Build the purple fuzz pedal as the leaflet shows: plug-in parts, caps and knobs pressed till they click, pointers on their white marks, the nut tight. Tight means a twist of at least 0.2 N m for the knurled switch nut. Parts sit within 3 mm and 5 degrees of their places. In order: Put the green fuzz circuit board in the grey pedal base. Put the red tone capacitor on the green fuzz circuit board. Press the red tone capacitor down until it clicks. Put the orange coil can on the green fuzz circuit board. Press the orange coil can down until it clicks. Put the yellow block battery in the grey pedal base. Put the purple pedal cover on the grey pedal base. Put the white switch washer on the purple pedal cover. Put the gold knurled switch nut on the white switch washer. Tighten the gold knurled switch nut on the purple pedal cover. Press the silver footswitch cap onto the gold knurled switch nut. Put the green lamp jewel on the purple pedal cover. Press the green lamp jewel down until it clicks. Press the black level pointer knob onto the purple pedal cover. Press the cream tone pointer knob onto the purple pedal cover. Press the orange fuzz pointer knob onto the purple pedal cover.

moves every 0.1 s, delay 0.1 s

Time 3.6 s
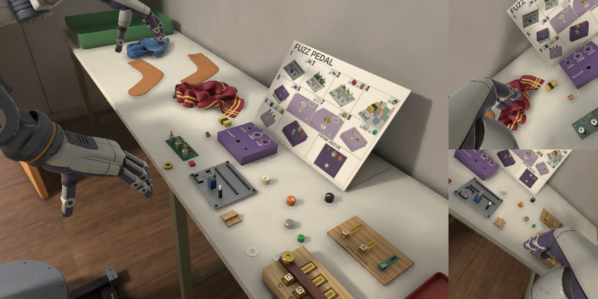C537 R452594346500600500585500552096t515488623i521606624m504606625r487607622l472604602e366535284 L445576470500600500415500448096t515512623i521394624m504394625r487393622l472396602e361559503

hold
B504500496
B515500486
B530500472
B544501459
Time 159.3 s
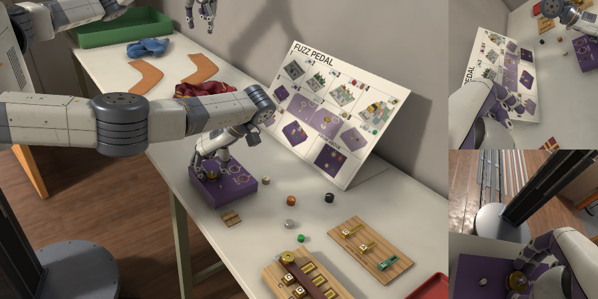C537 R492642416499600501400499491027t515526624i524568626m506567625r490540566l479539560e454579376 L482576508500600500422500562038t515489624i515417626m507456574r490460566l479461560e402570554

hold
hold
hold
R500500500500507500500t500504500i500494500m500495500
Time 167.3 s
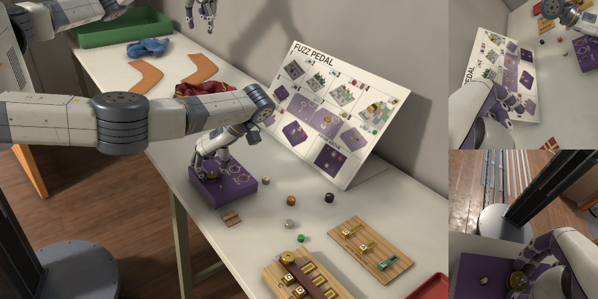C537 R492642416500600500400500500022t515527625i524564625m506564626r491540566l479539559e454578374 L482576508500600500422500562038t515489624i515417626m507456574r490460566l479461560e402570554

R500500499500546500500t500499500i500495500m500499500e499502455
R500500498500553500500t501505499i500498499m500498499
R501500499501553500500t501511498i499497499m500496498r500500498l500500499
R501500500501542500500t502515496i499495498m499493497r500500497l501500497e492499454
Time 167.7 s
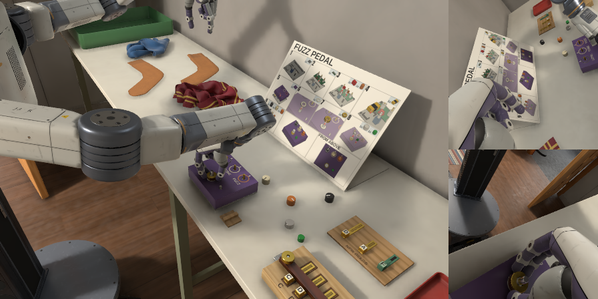C537 R492642416500600499422500563020t514528625i524562625m507564626r491540565l479539559e453579354 L482575508500600500422500562038t515489624i515417626m507456574r490460566l479461560e402570554

R500499500501528500500m499492497
R500499501501520500500r500500497l501501497
R501499501501518500500t501512497r499500497
R501499500500518499500l500500498
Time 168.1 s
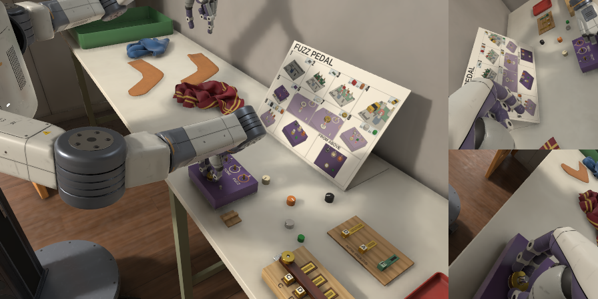C537 R492642416499600500447500585019t515529624i524562625m506564625r490540561l479540555e450579344 L483576508500600500422500562038t515489624i515417626m507456574r490460566l479461560e402570554

R500499500500521499500r500500497l500500498
R501499500500532499500e490490472
R501499500500543500500r500501497l500501498
R501499500501537500500
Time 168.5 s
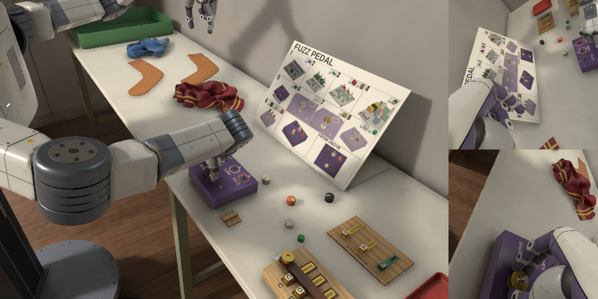C537 R492642416500600499488501599018t515530624i524562625m506564625r490540558l479540553e446575333 L482576508500600500422500562038t515489624i515417626m507456574r490460566l479461560e402570554

R501499500501523500500e494489487
R501499500501514500500t499512497r500501499l500501498
R501499500500512500500
R501499500500512499500e499488496
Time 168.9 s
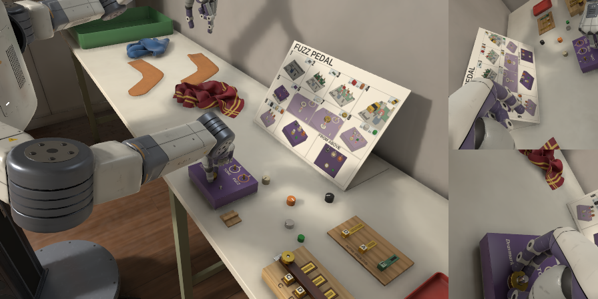C537 R492642416499600500514500599019t515529625i524562625m506564625r490542557l478542551e444572329 L482576508500600500422500562038t515489624i515417626m507456574r490460566l479461560e402569554

R501499500500512499500r499501499e499483499 Le501502499
R501499499500512500500
R501499499499512500500
R501500499499513500500
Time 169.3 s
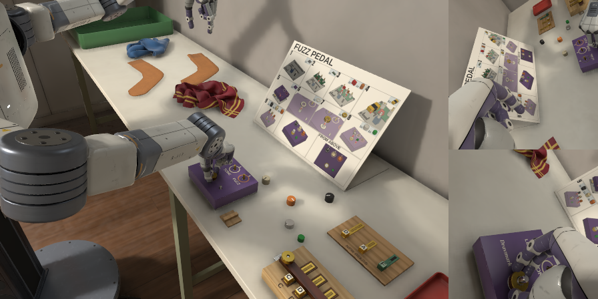C537 R492642416500600500531500595018t514529624i524562625m506564626r490542556l478542551e444566329 L482575508500600500422500562038t515489624i515417626m507456574r490460566l479461560e402570554

R501500499499518500500
R501500499500523500500
R501500499500526500500e500485503
R501500499500527500500e499504497
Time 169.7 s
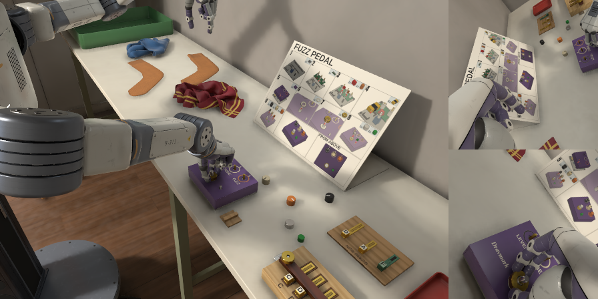C537 R492642416500600500556500583018t514530624i524562625m506564626r490542556l478542551e444558330 L482575508500600500422500562038t515489624i515417626m507456574r490460566l479461560e402570554

R501500499499533500500e499523493
R501500499499538500500
R501500499500544499500
R501500499500549499500
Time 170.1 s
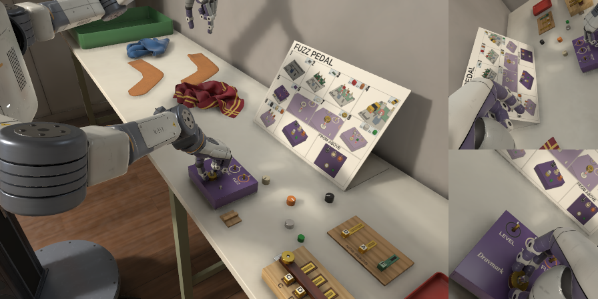C537 R492642416499600500589501545018t514530624i524562625m506564626r490542556l478542551e445566330 L482576508500600500422500562038t515489624i515417626m507456574r490460566l479461560e402570554

R501500499500554499500e515510531
R501500498500556500500
R501500498499555500500e516506544
R500500498499555500500
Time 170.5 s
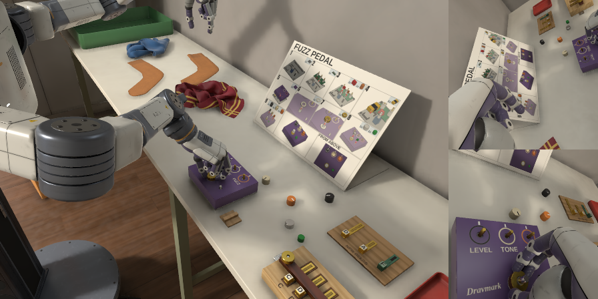C537 R492642416500600501596500472019t514529625i524562625m506564625r490542556l478542551e451570344 L482576508500600500422500562038t515489624i515417626m507456574r490460566l479461560e402570554

R500499498499555500500
R500500498499555501500e507515542
R499500498499556501500e506502545
R499500499499555501500e504493543
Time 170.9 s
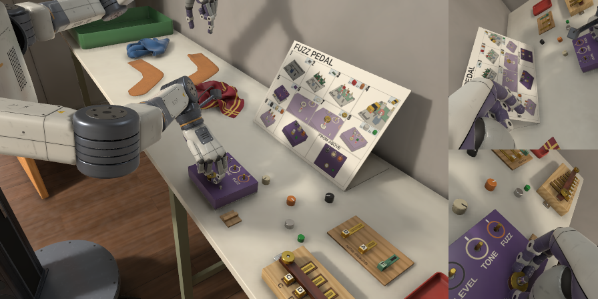C537 R492642416500600501549501413019t513529625i524561625m506564625r490542556l478542551e454575362 L483575508500600500422500562038t515489624i515417626m507456574r490460566l479461560e402569554

R499499499499547500500
R499499499499527500500e500502517
hold
R498500499500501500500t503513496r500501500
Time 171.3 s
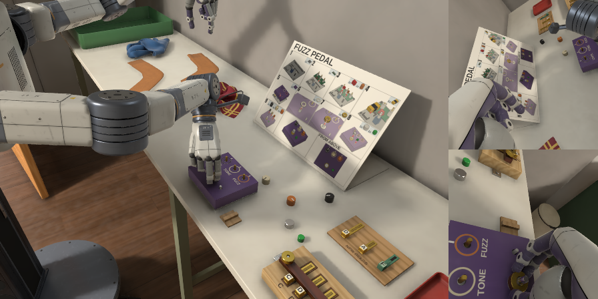C537 R493642416500600500508500400019t513529625i524561625m506564625r490542556l478542551e455574371 L483576508500600500422500562038t515489624i515417626m507456574r490460566l479461560e402570554

hold
hold
R500500500500500500500
hold
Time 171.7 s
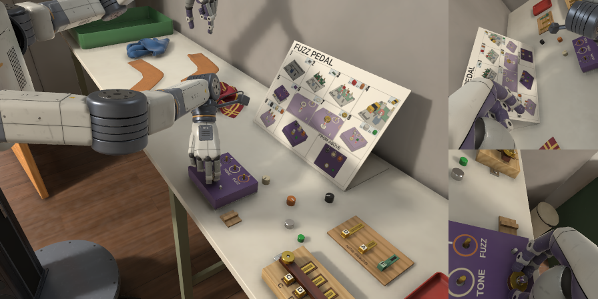C537 R492642416500600500507500400018t513529624i524562625m506563625r490543556l478542551e455574371 L483576508500600500422500562038t515489624i515417626m507456574r490460566l479461560e402570554

hold
hold
R500500500500500500500
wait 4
R499500500500496500500t501507498i499498499m500496498 L501508489498495501500t500497500i500502500
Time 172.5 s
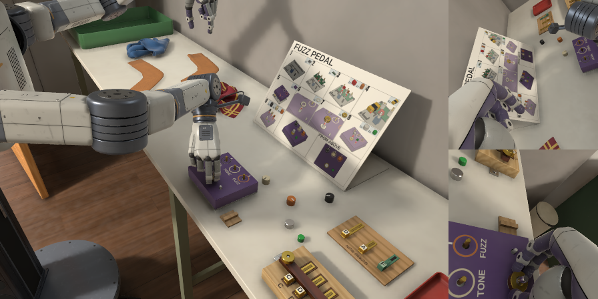C537 R492642416500600500506499400018t513529624i524562625m506563625r490543556l478542551e455574371 L483576508500600500422500562038t515489624i515417626m507456574r490460566l479461560e402570554

R499499500500489500500t500501500i500499500m500499500 L503517476497489502500t501492500i501507500m500500499r500500499l500500498
R499499499500472500500t500498500i500502500m500502500 L505527462495482504500t500497500i500502500m499500500r499500500l500500499
R500500499501456500500t499496500i500504500m500504500e500484473 L506532453493478504500t500502500i500499500r500500501l500500501
R500500499500446500500i500503500 L506537447492475503500m500500501r500500501l500500501
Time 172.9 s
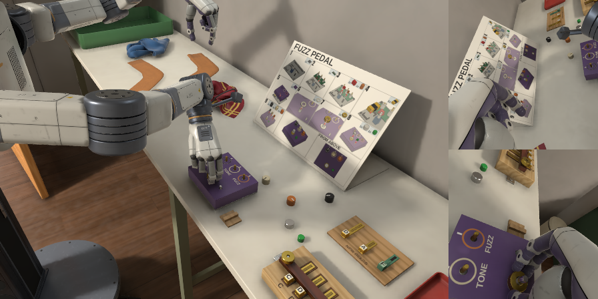C537 R492642416500600500532499405022t514527625i525564625m506565625r490543556l478542551e455573368 L484583497497600495412500547031t515485624i515421626m506456573r490460565l479461559e404572553

R500500500500444500500 L506538445491474503500
R500500500500444500500i500501500e493485459 L506538446490474502500
R500500500500443500500t501500500i500501500r500500503l500499501 L506540445490474502500
R500500499500443500500t501501500r500500504l501497503e487487455 L506540444490473500500
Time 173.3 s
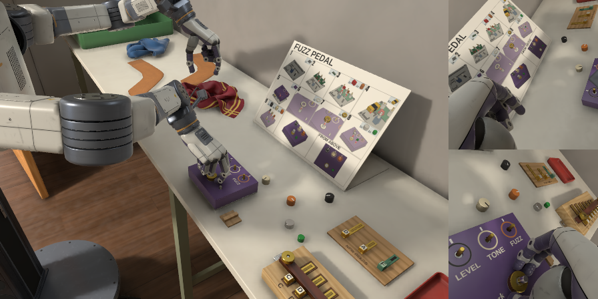C537 R492642416500600499594500465027t513525624i524566625m506568625r490543557l478542551e452565349 L487601472498598479400500509036t515488624i515419626m506456574r490460566l478461560e412580545

R499501499501444501500i499501500r500498506l500499504 L505540444491473499500
R500500499501443501500t501501500r500499503l500499503e483491459 L505540445490473499500
R500500499501446500500r500500502l500500502 L505538448491475498500
R501500500501455500500r500500502l501500502e490486482 L504534458493480498500e519524464
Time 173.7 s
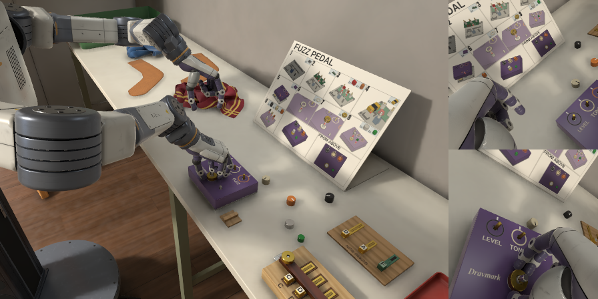C537 R492643416499600499595501532027t514526624i524567625m506568625r490542562l478540555e447562336 L489615452507595469403500477036t515488624i515419626m506456574r490460566l478461560e420588534

R501500500501466500500e495482495 L503528470495485498500
R501500501501472500500l500500502 L502524478496488498500
R500500501501473500500r500499501l500500502 L501524480496490498500
R502500500501474500500e499504497 L501522483497493499500
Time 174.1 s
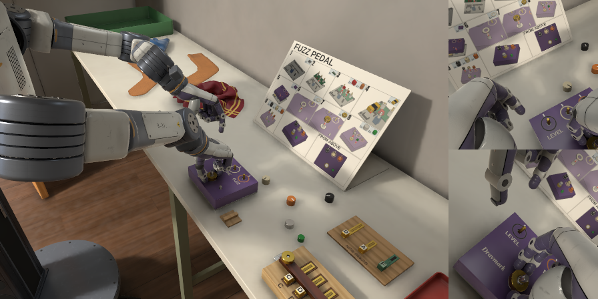C537 R492643416500600499565501576027t515526624i523567625m506568625r490541564l478540557e444555332 L490627438518592464410500456036t515488624i515419626m506456574r490460566l478461560e427599520

R502500499500474500500r500499501e499523491 L501520489499495499500
R501500499500475500500r500499501e497537486 L501518494500496499500
R500500500500475500500l501499501e498540490 L500517494499497499500
R500500500500471500500r500500501e499545497 L500517496499498500500
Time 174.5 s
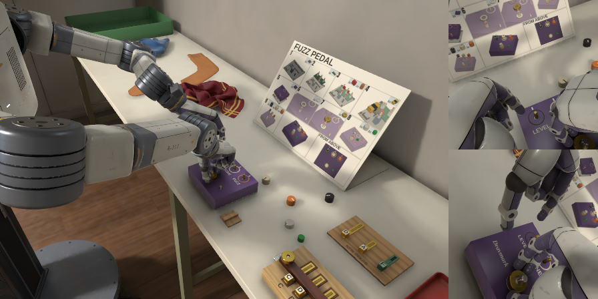C537 R492643416500600499535501594027t515526624i523567625m506568625r490540565l478540558e444566328 L491635434521591464413500450036t515488624i515419626m506456574r490460566l478461560e427604515

R500500500500462500500e503545508 L501516498
R499502499500455500500 L500517499
R500501500500449500500 L500511500
R501500500500445500500
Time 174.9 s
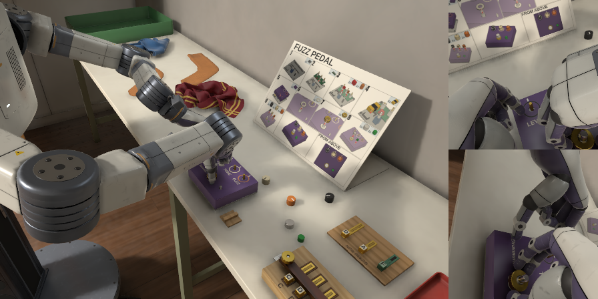C537 R492643415500600499477501597026t515526624i523567625m506568625r490540566l479539559e446581335 L491641433521591464414500450036t515488624i515419626m506456574r490460566l478461560e426607515

R500500501500443500500e519505555
R500500501500444500500
R500501501499443500500e514493565
R500501501499446500500
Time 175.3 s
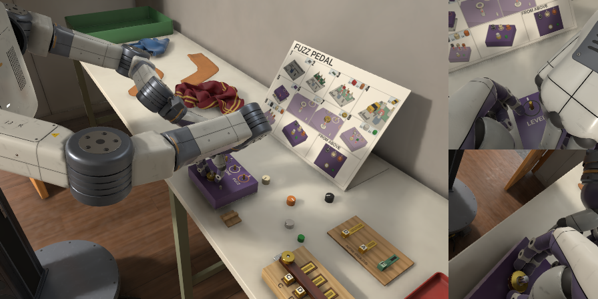C537 R492642416500600501415499552026t516526624i523567625m506568625r490540566l479539559e453582357 L491641434521591464414500450036t515488624i515419626m506456574r490460566l478461560e425607515

R501500501499465499500t499499500
R501500500498486499500
R501500498498497499500t498501500
R501500499
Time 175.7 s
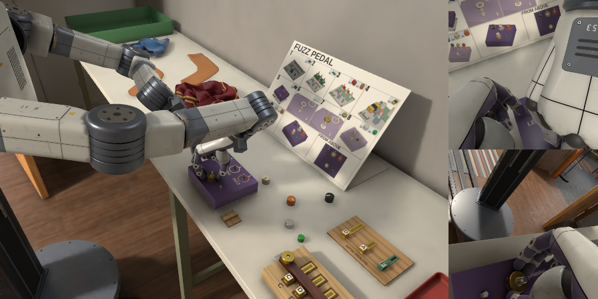C537 R492642416500600500403500523027t515525624i523567625m506568625r490540566l479539559e454581367 L491641434521591464414500450036t515488624i515419626m506456574r490460566l478461560e425607515

hold
hold
Rt500505500i500496500m500495500l500500501 L501503500
L500506500500499500500
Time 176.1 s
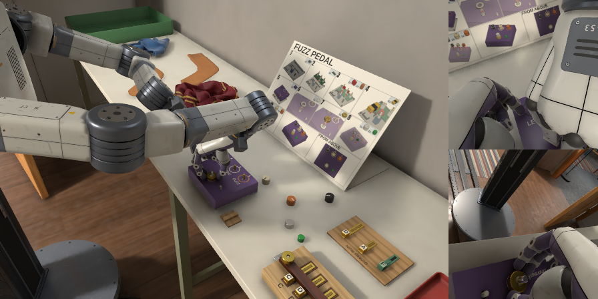C537 R492642416500600500403500523025t515527624i523567625m506567625r490540566l479539559e454581367 L491641434521591464414500450036t515488624i515419626m506456574r490460566l478461560e425607515

Rt500505500i500496500m500495500 L500507499
Rt501500500i500501500m500495500 L500506500
Rt502513497i499495499m500495498r500500499l500500499 L500506500
Rt503526491i499489497m500490495r500500497l501500497 L500507500500500500500
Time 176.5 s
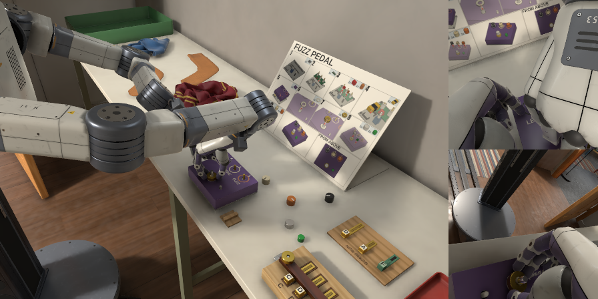C537 R492642416500600500403500523020t515528625i523564625m506562626r490540566l479539560e454581367 L491642434522591464414500449036t516489624i515419626m506456574r490460566l478461560e425608514

Rt503528489i499489496m500490494
Rt503528489i499489496m500489495r500500497l501501497 Li500499500
Rt504530487i498487495m499488494r500500497l501500497
Rt504533486i497486495m499486494l500500498 Li499499500
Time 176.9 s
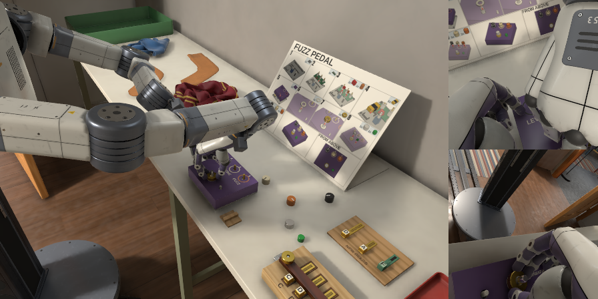C537 R492642416500600500403500524017t514530624i524563625m506562625r490540562l479539556e454581368 L491642434522590463414500449036t516489624i515419625m506456574r490460566l478461560e425608515

Rr500500497l500500498 Lt498499501
Rl500500498
Rt505533486r500501497l500501498 Li499499500
Lt498499500
Li500499500
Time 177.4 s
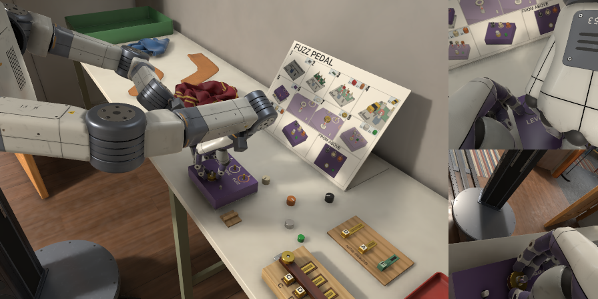C537 R492642416500600500403500524017t514530624i523563625m506562625r490541558l479540553e454581368 L491642434521590463414500449036t515488625i515418625m506456574r490460566l478461560e425608515

R500500500500504501500r500501499l500501499
R500500500500512500500
R500500500500519500500e499499479
R500500500500521500500r499501499l500501499
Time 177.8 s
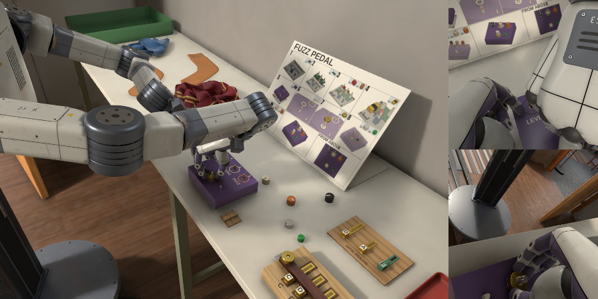C537 R492642416500600500407501537017t512530624i523562625m506562625r490542557l478541552e454581363 L491642434522590463414500449036t515488625i515418625m506456574r490460566l478461560e425608515

R500500500500521500500
R500500500501521500500
R500500500501522500500t509533486m499486493r500501499
R500500500501522500500e496500475
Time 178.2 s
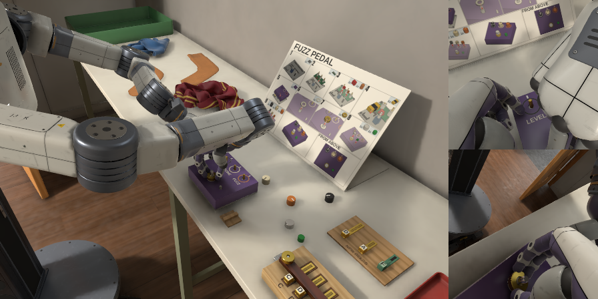C537 R492642416500600500422501562017t511530624i523562625m506562625r490543556l478542551e452582354 L491642434522590463414500449036t515488625i515418625m506456574r490460566l478461560e425608515

R500500500500522500500
R501500500500522501500 Lt497500499
R501500500500522500500
R501500500501522500500e493495476
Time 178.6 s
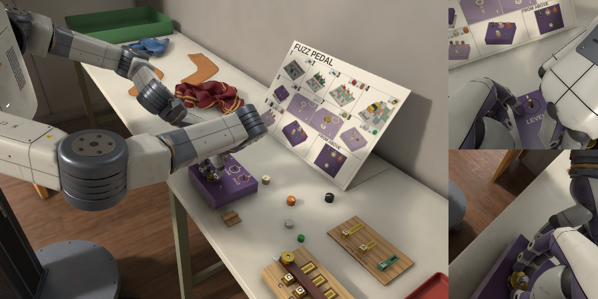C537 R492642416500600499443501582017t512530624i523562625m505562625r490543556l478542551e450581345 L491642434522590463414500449036t515488624i515418625m506456574r490460566l478461560e425608515

R500500500501521500500
R501500500500521500500
R501500500500521500500
R501500500500522500500t511532486i498486495
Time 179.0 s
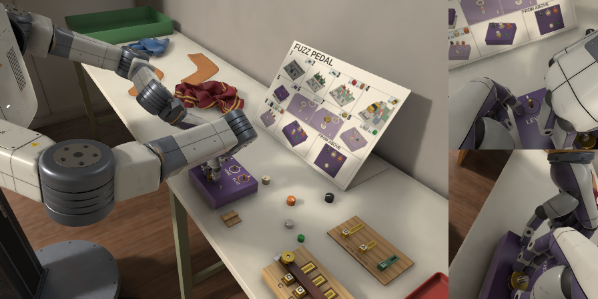C537 R492643416500600499466501594017t511531624i523562625m505562625r490543556l478542551e448580339 L491642434522590463414500449036t515488624i515418625m506456574r490460566l478461560e425608514

R501500500500522500500 Lt497500501
R501500500500522500500
R501500500501521500500
R501500500501521500500e494488487
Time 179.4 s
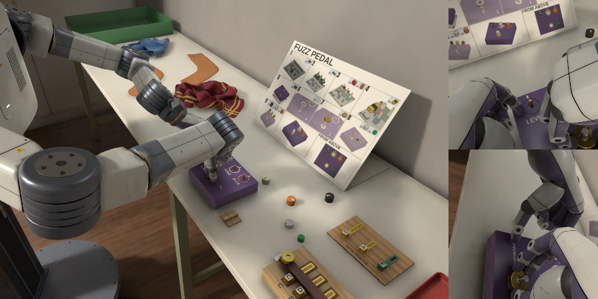C537 R492643416500600500499500600017t511531624i523562625m505562625r490543556l478542551e445578331 L491642434522590463414500449036t515488625i515418625m506456574r490460566l478461560e425608515

R501500500500518500500
R501500500500514500500t512532486
R501500500500510500500
R501500500500508500500
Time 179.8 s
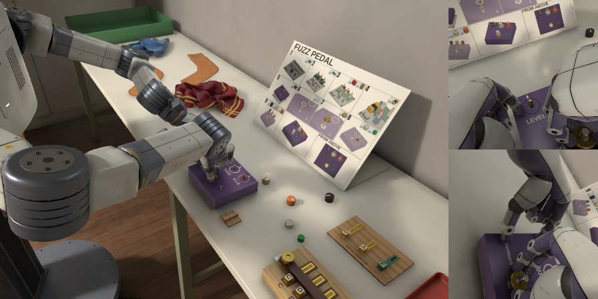C537 R492643416500600500519500598017t511531624i524562625m505563625r490543556l478542551e443574328 L491642434522590463414500449036t515488625i515418625m506456574r490460566l478461560e425608515

R501500500500507500500 Lt496500500
R500500501500507500500
R500500500500508500500
R501500500500508500500
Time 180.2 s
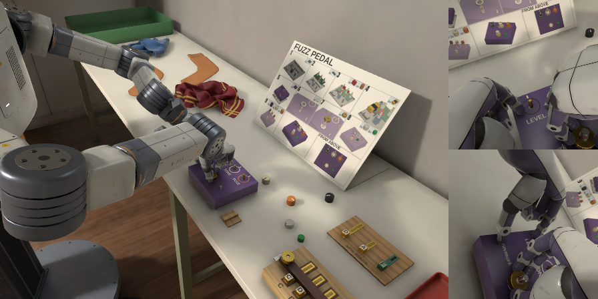C537 R492643416500600500528500596017t512531624i524563625m505562625r490543556l478542551e443573327 L491642434522590463414500449036t515488625i515418625m506456574r490460566l478461560e425608515

R501500500500507500500 Lt496501500
R501500500499507500500t512532486i497484494
R501500501499508500500
R501500501500508500500 Lt496501499i499500499
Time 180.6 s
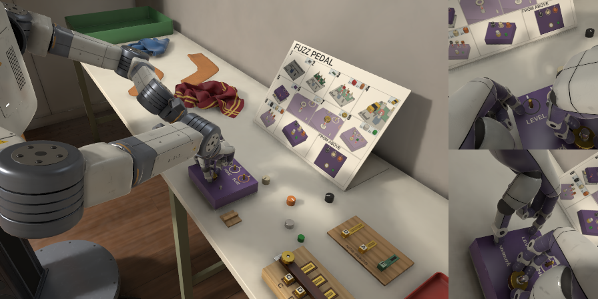C537 R492643416500600500537500593017t511531624i523562625m505563625r490543556l478542551e443571327 L491642434522590463414500449036t515488625i515418625m506456574r490460566l478461560e425608515

R501500500500508500500t514533486i498485494
R501500500500508500500e500491500
R501500500500508500500
R501500500500499500500 L501500500500500500500
